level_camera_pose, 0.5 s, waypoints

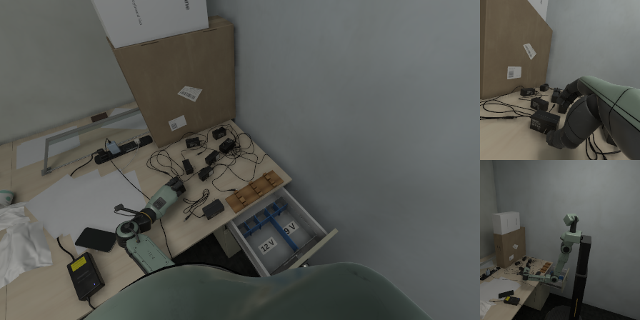R -312 784 470, -3 74 67, 69 -48 55, 66, tips 19 14 149, 30 98 150, 8 98 150, -13 48 79. Base. Head -39 50. Camera 1040, 0 77 64, 100 0 0
R422696367497574567569452555066t500500500i500500500m500500500r500500500 B500500500 E500500

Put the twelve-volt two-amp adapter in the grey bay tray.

R419696367496573568570453554065
